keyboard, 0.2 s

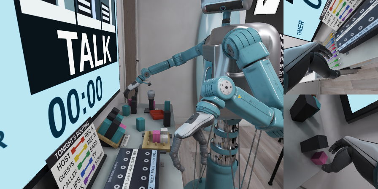R -90 409 1395, -15 94 30, -89 0 -45, 52, tips 15 13 124, 21 80 125, 4 81 125. L 134 317 432, 10 94 -33, 96 0 28, 58, tips 15 -10 124, 21 -83 125, 4 -84 125. Base. Camera 482, 0 27 96, 100 1 0

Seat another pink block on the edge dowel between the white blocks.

R> d1 f18 s1 x22 thumb 0 5 0 index 0 -7 0 middle 0 -7 0
